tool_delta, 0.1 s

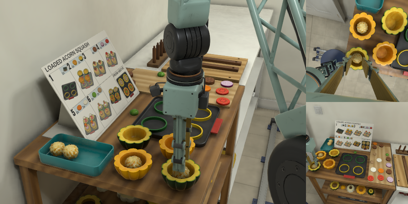R 76 615 814, 0 100 0, 29 0 96, 44. Base. Camera 713, 0 48 88, 100 0 0

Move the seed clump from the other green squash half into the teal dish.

R500500504500500500500 B500500500
